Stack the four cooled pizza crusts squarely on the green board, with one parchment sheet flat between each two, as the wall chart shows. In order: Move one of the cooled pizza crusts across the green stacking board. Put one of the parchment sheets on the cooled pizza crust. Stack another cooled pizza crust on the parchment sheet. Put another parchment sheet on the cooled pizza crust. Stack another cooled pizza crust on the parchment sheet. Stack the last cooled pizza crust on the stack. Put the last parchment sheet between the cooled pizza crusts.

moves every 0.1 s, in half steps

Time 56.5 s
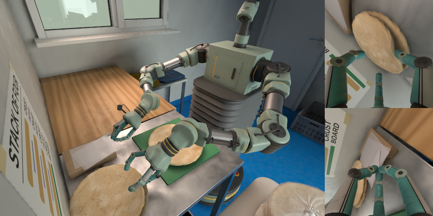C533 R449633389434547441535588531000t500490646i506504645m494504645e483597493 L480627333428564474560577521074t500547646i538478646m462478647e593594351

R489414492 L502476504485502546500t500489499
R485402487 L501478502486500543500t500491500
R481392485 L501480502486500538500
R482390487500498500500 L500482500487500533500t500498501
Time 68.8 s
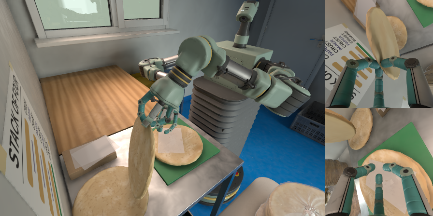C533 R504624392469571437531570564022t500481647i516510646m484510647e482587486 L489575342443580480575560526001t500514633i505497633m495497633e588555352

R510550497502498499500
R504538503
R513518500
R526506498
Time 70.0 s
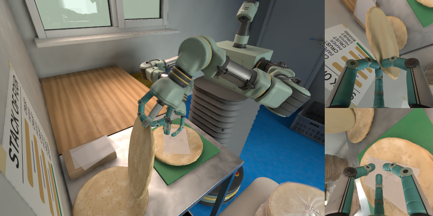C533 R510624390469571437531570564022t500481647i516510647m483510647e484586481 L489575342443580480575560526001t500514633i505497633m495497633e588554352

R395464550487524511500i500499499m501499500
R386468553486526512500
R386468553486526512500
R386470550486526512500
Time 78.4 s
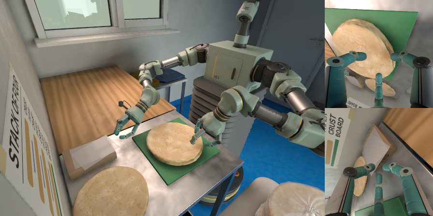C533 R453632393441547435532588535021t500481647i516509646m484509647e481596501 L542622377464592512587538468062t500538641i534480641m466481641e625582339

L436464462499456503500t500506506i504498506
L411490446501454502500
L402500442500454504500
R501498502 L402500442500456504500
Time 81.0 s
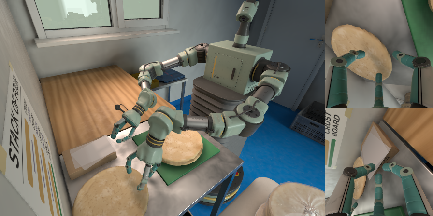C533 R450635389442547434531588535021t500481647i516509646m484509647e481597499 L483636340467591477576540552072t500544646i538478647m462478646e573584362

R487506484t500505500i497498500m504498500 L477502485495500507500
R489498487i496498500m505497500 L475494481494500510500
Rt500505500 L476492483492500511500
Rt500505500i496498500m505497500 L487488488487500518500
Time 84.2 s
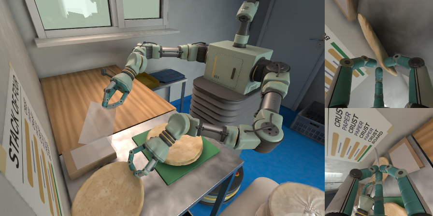C533 R447589387456547423524588540002t500491647i508505647m493504646e477566503 L478626338431554452545584531016t500521632i512494633m488493633e589594353

Li495503500m505502500
Lt500496500i495503499m505503499
Lt500501500i495503499m505503499
Lt500499500i507496499m492496499
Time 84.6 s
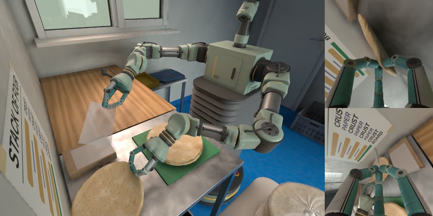C533 R447589387456547423524588540002t500491647i508505647m493504646e477566503 L478626338431554452545584531007t500518633i507496634m493496633e589594353

Lt500506500i515491498m484492499
L499496498t500506500i518490498m482490499
L497496495t500507501i510495500m491495500
L495496494i502499501m498499501
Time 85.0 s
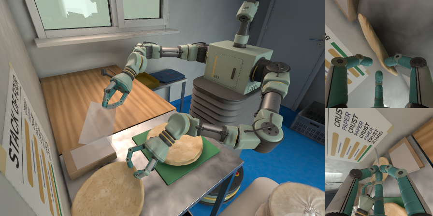C533 R447589387456547423524588540002t500491647i508505647m493504646e477566503 L478626337431554452545584531034t500524632i522487632m478487632e589594353

L492498493t500502501m502501501
L490498494
L492500493t500500501
L492502493t500496501i497502500m503502500
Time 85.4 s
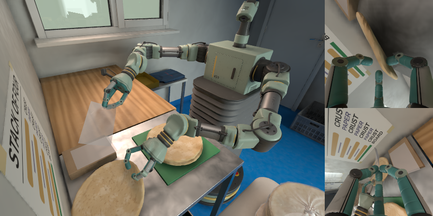C533 R447589387456547423524588540002t500491647i508505647m493504646e477566503 L476626336431554452545584531033t500526633i521488633m480488633e587594354

Lt500495500i497502500
L497500499t500491500i496502500m505503500
L503500501t500490500i495502500m505502500
Lt500496500i495502500m505502500
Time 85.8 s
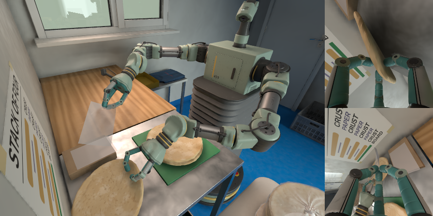C533 R447589387456547423524588540002t500491647i508505647m493504646e477566503 L476627335431554452545584531021t500518633i517490633m484491633e587594354

L504500503t500497500i496503500m505503500
L503500501t500502499i495503499m505504499
L504500503i495503499m505504499
L504500503i495503499m506504498
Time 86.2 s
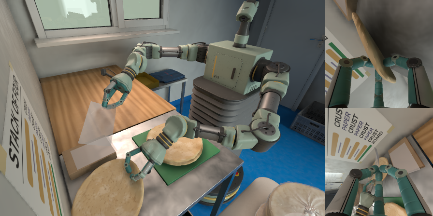C533 R447589387456547423524588540002t500491647i508505647m493504646e477566503 L476627336431554452545584531016t500520633i512493633m488493633e587595354

Li496503500m505503499
L503498501i496503500m505503499
Li496503500m505503500
Li495503499m505504499
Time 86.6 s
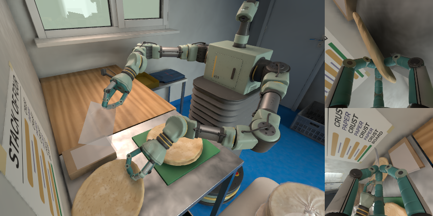C533 R447589387456547423524588540002t500491647i508505647m493504646e477566503 L476628336431554452545584531011t500521633i508495633m492495634e587595354

Li495503499m505504499
Li495503499m506504499
Li495503499
R507496505500498500500 L503492501501500497500i494504499m506504498
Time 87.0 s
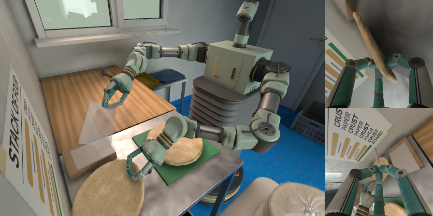C533 R447589387456547423524588540002t500491647i508505647m493504646e477566503 L476628336431554452545584531007t500522634i506497635m495497635e587595354

R536498531500492500500 L507462505504500491500t500490495i490506492m510506491
R568498560500486500500 L510428511510500484500t500483491i483510483m518510482e481436494
R591496584500482500500 L513402518512500483500t500478486i477513474m524513473
R599496591500480500500 L517392521512500483500i477512476m524513475
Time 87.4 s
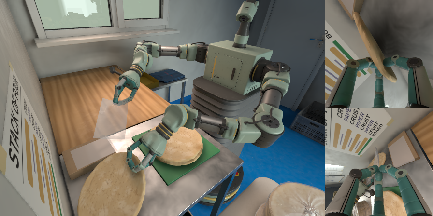C533 R458589397462547420520588542002t500491647i508505647m493504646e476566512 L478617337436562455551578535003t500518633i505498633m495499634e586587353

R599496591500480500500 L519394520511500486500
R602498588500478500500 L518394518509500487500t500482488
R601498586500478500500 L515396517509500487500
R599498578500478500500 L515394517509500487500
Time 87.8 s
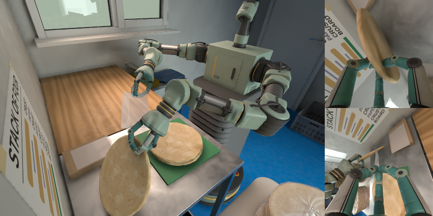C533 R476589412472546416515589544002t500491647i508505647m493504646e477566528 L480599340441570459558572539002t500517632i505498633m495498634e584574353

R594498531500476500500 L519384520511500486500
R590498475500472500500 L523378524513500485500
R587498432502470499500 L521394521511500486500
R586500417502470499500 L517422512508500489500t500484490
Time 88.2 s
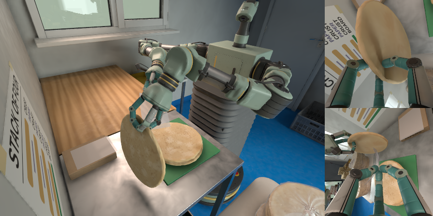C533 R491589408486547413507588546002t500491647i508505647m493504646e476566528 L484580344447577464564564543002t500516631i505497634m495498634e581560355

R585498415500472500500 L513444507504500491500
R586498417500472500500 L511452508504500494500
R587498419500472500500 L508464507
R580502427500472500500
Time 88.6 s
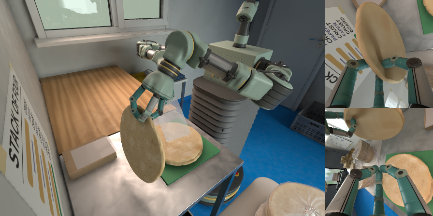C533 R506589394501547412500588547002t500491647i508505647m493504646e476565511 L485573345450580465566561545002t500516631i505497634m495498634e579553357

R556524456500480500500 L504492503
R527550491
R506570521 L502496504500500500500
R498574532
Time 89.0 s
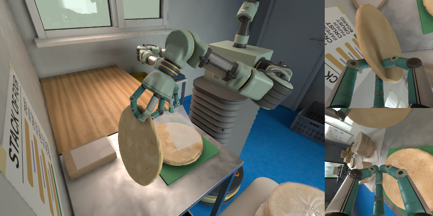C533 R511598391507547412497588547002t500491647i508505647m493504646e476570506 L485573345450580466566560545002t500516631i505497634m495498634e579553358

R499570538503500501500
R500566540507500501500
R500562545510500502500 L504496500
R499562543512500501500
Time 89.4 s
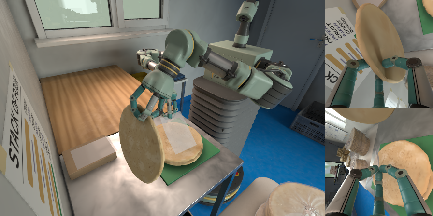C533 R510610398507551414496586550002t500491647i508505647m493504646e476578511 L485573345450580466566560545002t500516631i505498634m495498634e579552358

R500556536512500501500
R500554527514500502500
R501552520516500501500
R502550517516500501500e502512495
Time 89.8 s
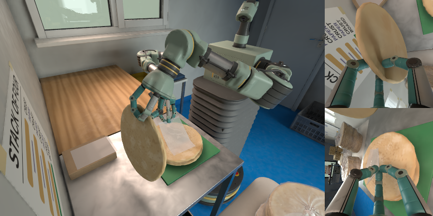C533 R510621403506558419496582557002t500491647i508505647m493504646e476580514 L485573345450580466566560545002t500516631i505497634m495498634e579553358

R502550517516500501500
R501548515514500502500m500500501
R501532511510500502500t500499500i501501500m498501501
Rt500497500i502501500m497502501
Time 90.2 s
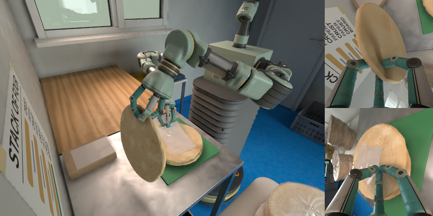C533 R510628405506564423495577563003t500491647i509505647m492505647e476583514 L485573345450580466566560545002t500516631i505498634m495498634e579553358

R502498504t500489500i508505500m490505500
R502492504i508505500m491505500
R503492505i507504500
R504492507
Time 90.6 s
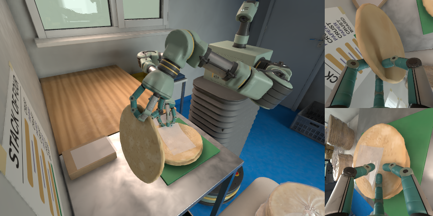C533 R510628406506564423495577564022t500480647i516510647m484509647e476582514 L485573345450580466566560545002t500516631i505498634m495498634e579553358

R503490523
R500480540t500501500i500499500
R498456550i499499500
R492434547500502500500t500496500i503502500m496502500
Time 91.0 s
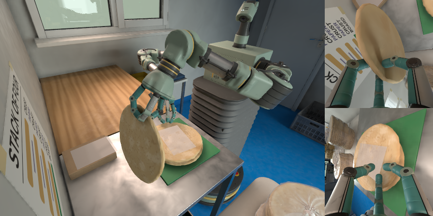C533 R509624412506564423495577564022t500481647i517509647m483510647e476580520 L485573345450580466566560545002t500516631i505498634m495498634e579553358

R462438528496514502500t500487500i511507500m489506500
R429460506493528504500t500482500i516509500m485509500
R403482493490540503500
R394490488490544503500
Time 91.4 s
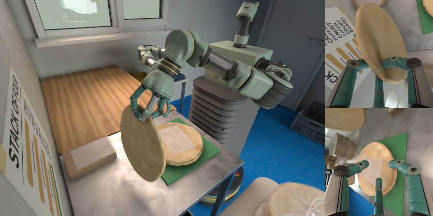C533 R496617414492561421505579561055t500464647i531518647m469518647e476575526 L485573345450580466566560545002t500516631i505498634m495498634e579553358

R392490489488544504500
R394488488488544504500i501501500
R394490488488544504500
R393488487489544505500
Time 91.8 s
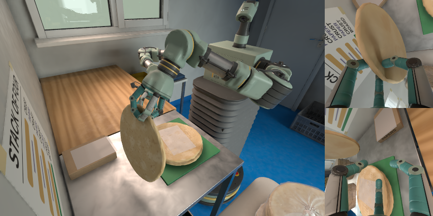C533 R476615412470555422518583552059t500462647i533519647m468519647e477579526 L485573345450580466566560545002t500516631i505498634m495498634e579553358

R393490487489544505500
R393488487487544506500
R394490488488544504500
R400488487488542504500
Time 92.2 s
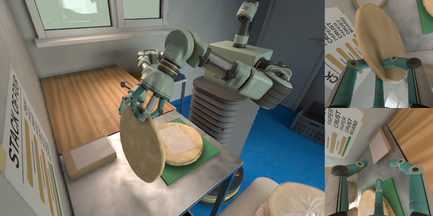C533 R456614410449549429528587540059t500462647i533519647m468519647e477582522 L485573345450580466566560545002t500516631i505498634m495498634e579553358

R429490493493530504500
hold
R494496501
hold
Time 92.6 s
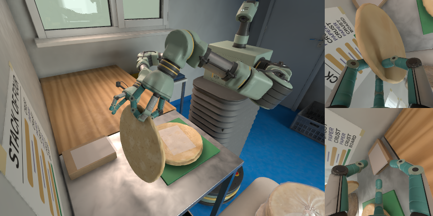C533 R449613409442547434531588535059t500462647i533519647m468519647e477584518 L485573345450580466566560545002t500516631i505498634m495498634e579553358

hold
L505496506500512500500
L508496512501526497500
L513496522501536497500
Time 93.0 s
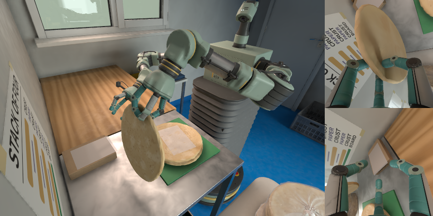C533 R449613409442547433531588535059t500462647i533519647m468519647e477584518 L485573346448580470570560539002t500516631i505498634m495498634e580553357

L517496534501538497500
L522496549501538497500
L528496564500538496500
L533496580500538496500
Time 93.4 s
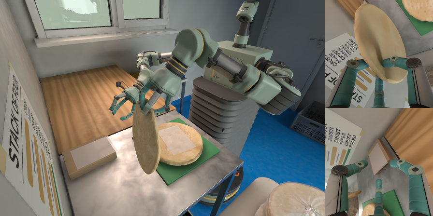C533 R449613409442547433531588535059t500462647i533519647m468519647e477584518 L489573355444581483578558522002t500516631i505498634m495498634e584555354

L537496596500540496500
L539496606501538497500
L543496613501538497500
L542496611501538497500
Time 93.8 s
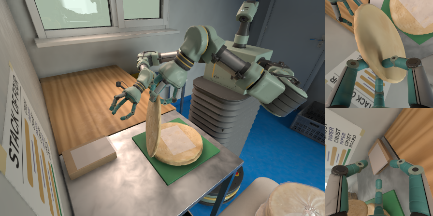C533 R449613409442547433531588535059t500462647i533519647m468519647e477584518 L495573374443582495582557503002t500516631i505498634m495498634e587555352

L540496607502540495500
L536496594502540495500
L532496582502538495500
L525496564501538497500
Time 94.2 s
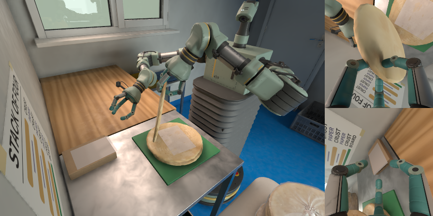C533 R449613409442547433531588535059t500462647i533519647m468519647e477584518 L501573390446584509582554484002t500516631i505498634m495498634e587555352

L520496548501538497500
L514496533501538497500
L509496522501536497500
L506498513501526497500
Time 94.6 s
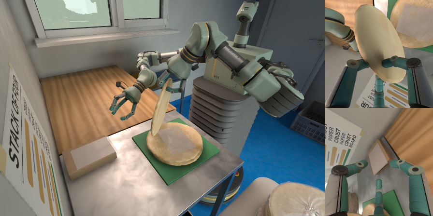C533 R449613409442547433531588535059t500462647i533519647m468519647e477584518 L503573397451585521577553466002t500516631i505498634m495498634e585556353

hold
hold
hold
hold
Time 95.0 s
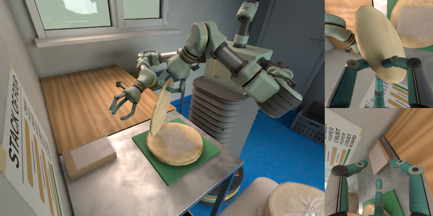C533 R449613409442547433531588535059t500462647i533519647m468519647e477584518 L503573397452585523576553463002t500516631i505498634m495498634e585557353

hold
hold
hold
hold
L504514494
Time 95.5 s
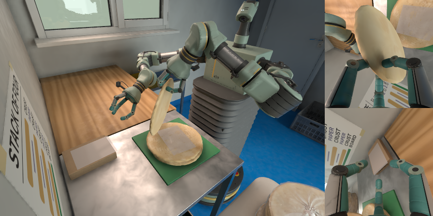C533 R449613409442547433531588535059t500462647i533519647m468519647e477584518 L503573397452585523577553463002t500516631i505498634m495498634e585557353

L509532487
L529542477499500498500
L555540470
L576540464496500493500
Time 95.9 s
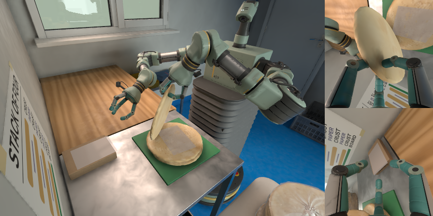C533 R449613409442547433531588535059t500462647i533519647m468519647e477584518 L507579394453585522577552463002t500516631i505498634m495498634e589561350

L586548462495500489500
L584556462492500484500
L577566466494500483500
L567574469494500483500
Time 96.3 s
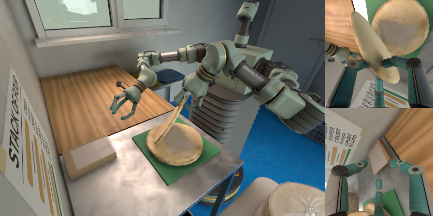C533 R450613409442547433531588535059t500462647i533519647m468519647e477584518 L521588387459589519580546462002t500516631i505498634m495498634e601564344

L560582472494500483500e541546484
L553588476494502487500
L548594480
L540596482498500496500
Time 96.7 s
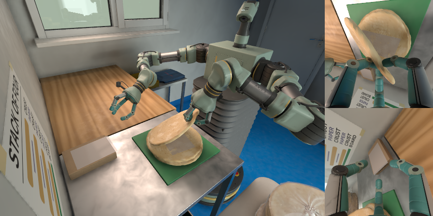C533 R449613409442547434531588535059t500462647i533519647m468519647e477584518 L531604382465592516583538460002t500517633i505498633m495499634e610573341

L536598487t500483488i477512477
L526594489m524512476
L519586493
L512572496
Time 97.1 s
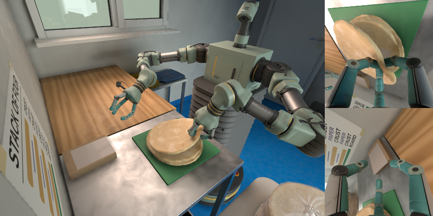C533 R450613409442547433531588535059t500462647i533519647m468519647e477584518 L536620379466593516584538460002t500517633i505499633m495499634e617585341

L510558497
L507534501t500487491i485507485m516508484
L504512500t500491495i496501494m505501493
L503498501t500503499i512491500m488491499
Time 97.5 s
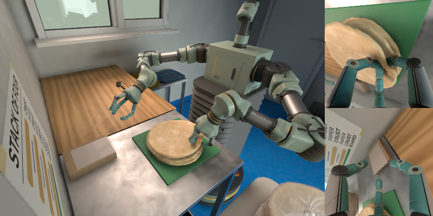C533 R450613409442547434531588535059t500462647i533519647m468519647e477584518 L537628379466592516583538460003t500518634i505498632m495498633e620590341

L508496498t500495499i507495501m493495500
L528494493t500503498i515491501m485492501
L547494487t500512498i522488501m477489502
L560494481t500517498i526487500m474488501e556500496
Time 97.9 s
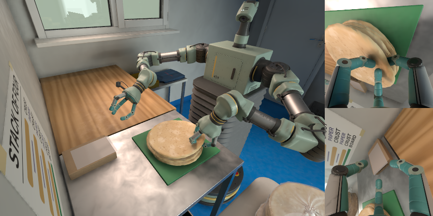C533 R449613409442547433531588535059t500462647i533519647m468519647e477584518 L541628378466593516584538460026t500522634i517489632m483489631e624589340

L555498481t500516498i520490499m477489499
L532504488t500511499i504498500m494497500
L504510500t500504499i496502501m504502501
L479508511t500496500i493504501m508504501
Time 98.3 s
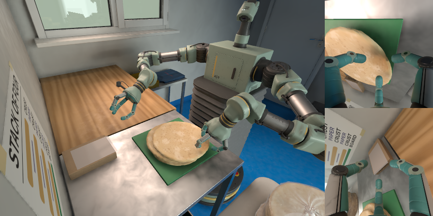C533 R450613409442547434531588535059t500462647i533519647m468519647e477584518 L548628375466593516584538460061t500539632i532482632m466481632e631590340

L466502517t500493501
L466498517
L472496516
L483496511
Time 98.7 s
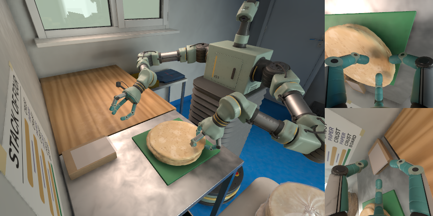C533 R449613409442547434531588535059t500462647i533519647m468519647e477584518 L542629377466593516584537460049t500533633i528484632m472484632e625591341

L492494506t500499502i503498504m498499504
L503482501t500501504
L510466497t500502505i504498506m496498506
L510438497t500508509i505497508m494497508
